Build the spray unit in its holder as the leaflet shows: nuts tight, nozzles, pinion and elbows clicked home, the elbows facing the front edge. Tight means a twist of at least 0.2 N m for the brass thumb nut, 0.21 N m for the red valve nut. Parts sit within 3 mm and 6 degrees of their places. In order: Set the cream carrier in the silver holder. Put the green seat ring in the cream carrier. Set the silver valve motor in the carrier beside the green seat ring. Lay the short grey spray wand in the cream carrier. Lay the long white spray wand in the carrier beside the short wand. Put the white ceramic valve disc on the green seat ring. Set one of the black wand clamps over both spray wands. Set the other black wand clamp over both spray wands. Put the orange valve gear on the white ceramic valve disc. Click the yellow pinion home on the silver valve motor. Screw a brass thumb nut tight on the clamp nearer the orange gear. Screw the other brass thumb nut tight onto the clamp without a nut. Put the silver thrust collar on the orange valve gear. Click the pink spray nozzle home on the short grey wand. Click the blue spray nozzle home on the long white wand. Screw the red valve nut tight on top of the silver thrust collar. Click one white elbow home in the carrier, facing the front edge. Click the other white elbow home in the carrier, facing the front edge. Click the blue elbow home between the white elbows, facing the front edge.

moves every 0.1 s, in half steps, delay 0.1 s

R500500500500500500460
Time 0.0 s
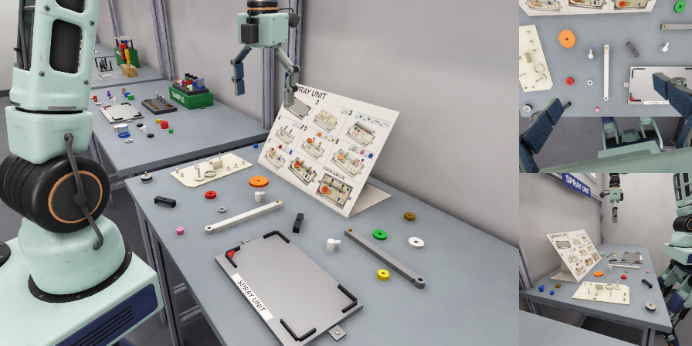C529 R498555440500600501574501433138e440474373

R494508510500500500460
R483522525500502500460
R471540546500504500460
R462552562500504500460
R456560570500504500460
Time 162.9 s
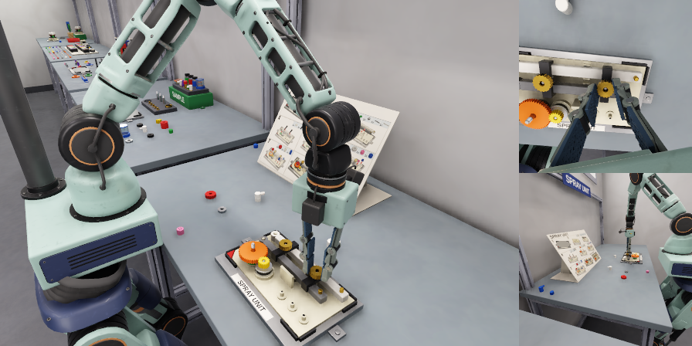C529 R522616368500600500581500441026e471491416

R500502500500594500500
R500502500500616500500e517530544
R500502500500620500500
R500502500500622500500
R500502500500622500500e518538544
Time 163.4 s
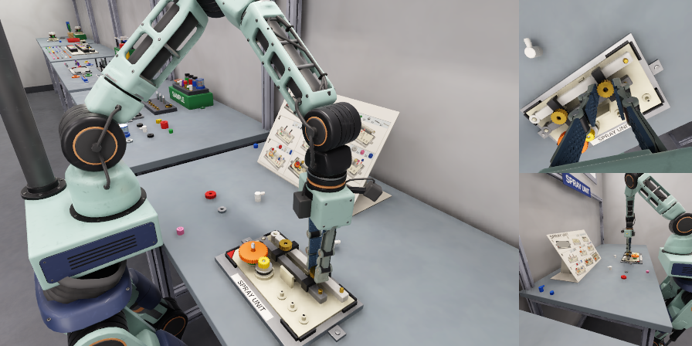C529 R522616368500600500525500403026e474497424

R500502500500620500500
R500502500500620500500
R500502500500620500500e515542538
R502502501499620502500
R502502501499620502500
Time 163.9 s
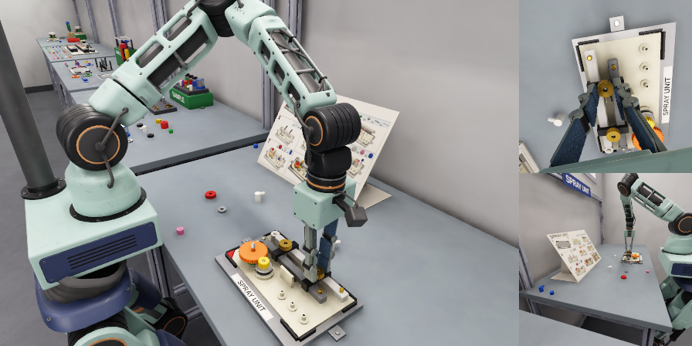C529 R521616368500600500416501445026e478507434

R502502501498620499500e513544533
R502502501498620499500
R502502501499620502500e512544526
R502502501500620500500
R502502501500620500500e510540520
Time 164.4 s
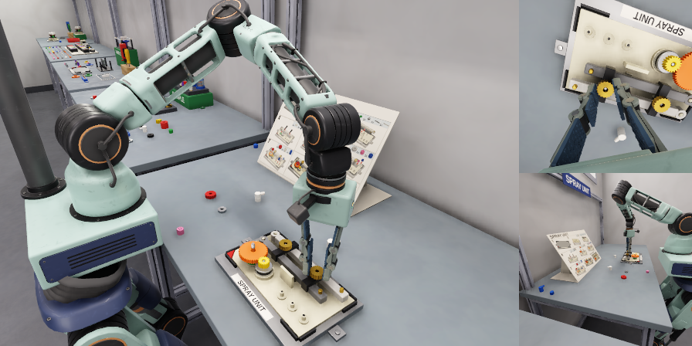C529 R521616367500600500414500552026e482518442

R502502501500618500500
R502502501500620500500e509538518
R502502501500618500500
R502502501500618500500e507536512
R502502501500620500500
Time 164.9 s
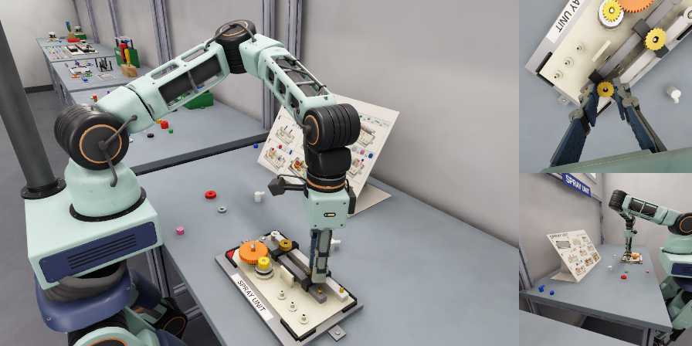C529 R521617367500600500510500600026e484527446

R502502501500612500500e506532510
R502502501500570500500
R502502501500524500500
hold
hold
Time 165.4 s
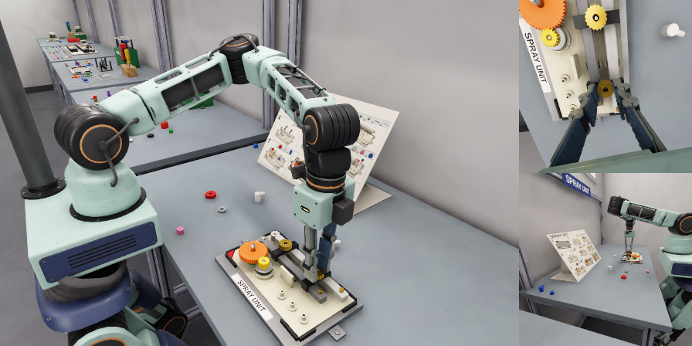C529 R521617367500600500576500565026e485533448

R500502500500500500511
hold
hold
hold
R500500500500474500500
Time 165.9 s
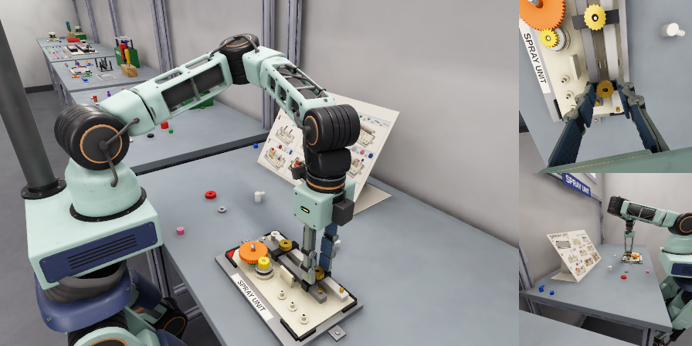C529 R521617367500600500576500565037e485533448

R500500500500426500500e495482496
R500500500500394500500
R500500500500384500500e495474493
R501498498500384500500
R500500500500384500500
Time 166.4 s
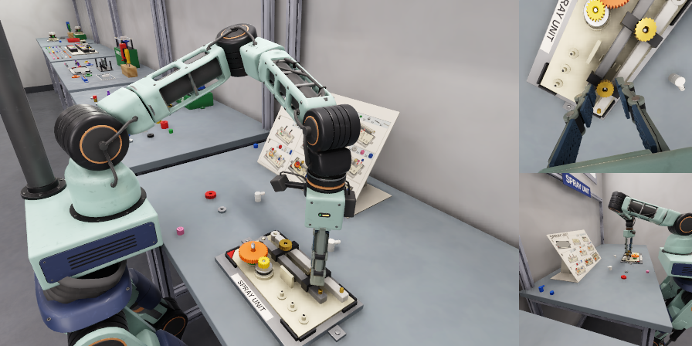C529 R521617367500600500506500600037e484528446

R500498500500384500500e490466489
R500498500500382500500
R500500500500382500500e492466485
R500500500500384500500
R499500502500384500500e489466481
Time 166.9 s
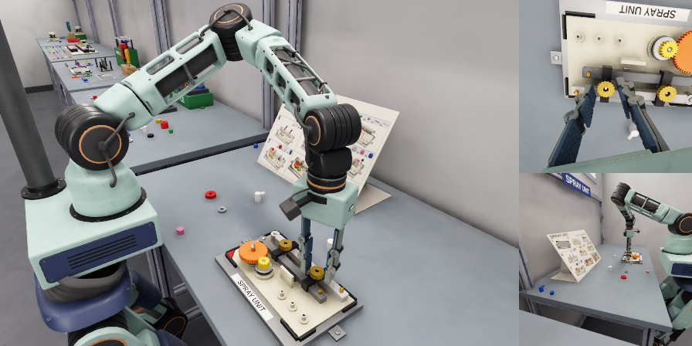C529 R521617367500600500414500551037e482519442

R500500500500382500500
R500500500500384500500e487462476
R500498500500382500500
R500500500500382500500e487462472
R500500500500384500500
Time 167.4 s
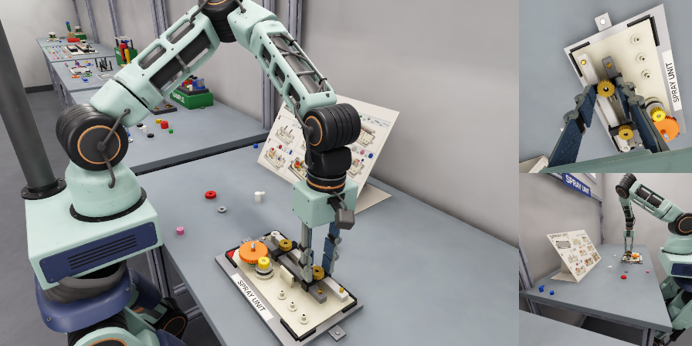C529 R522616368500600500415500447037e479508436

R500500500500382500500e487466467
R500498500500382500500
R500500500499384502500
R500500500499384502500e487468463
R500500500502382501500
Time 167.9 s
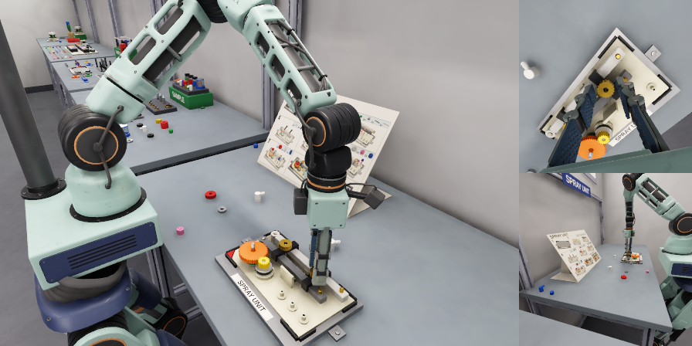C529 R522616368500600500498500400037e475498426

R498500499502382501500e486472460
R499500497500384500500
R499500502500384500500
R500498500500410500463e489484472
R500498500500458500500
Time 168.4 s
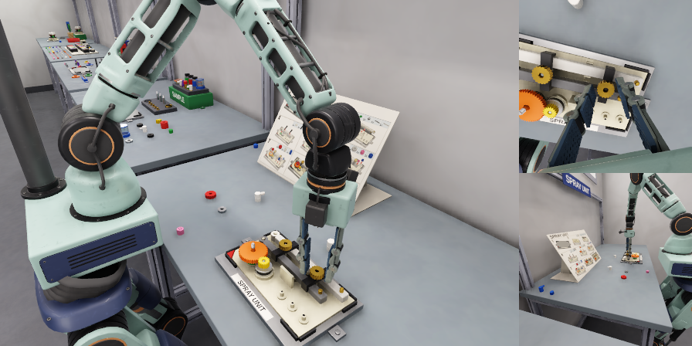C529 R522616368500600500592500461037e471491415

R502500501500490500500
hold
hold
hold
R500500500500526500500
